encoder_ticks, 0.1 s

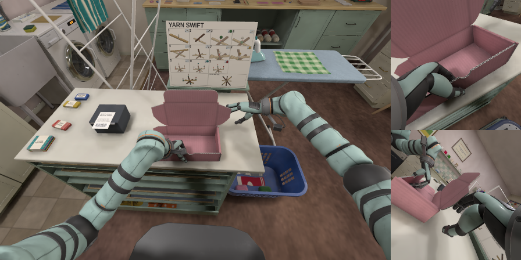R joints 47 39 -33 71 139 -72 -55, 544 -112 93, 7 54 -84, 12 83 55, 45, tips 13 10 105, 17 68 105, 3 68 105. L joints 18 17 -27 118 54 -105 86, 402 62 12, -19 -41 -89, -98 -2 21, 0, tips 12 -29 105, 16 -39 102, 4 -39 99. Torso joints 289. Base. Camera 111 6 552, 62 4 -78, 6 -100 0
2578,2495,1668,2852,3632,1231,1418,45,13,10,105,17,68,105,3,68,105,2253,2247,1741,3391,2665,852,3025,0,12,-29,105,16,-39,102,4,-39,99,289,0,0,2048

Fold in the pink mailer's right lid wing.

2545,2521,1669,2931,3610,1261,1439,45,13,11,104,18,68,105,4,69,105,2248,2245,1736,3375,2657,872,3016,0,15,-52,97,16,-34,100,4,-40,102,289,0,0,2048
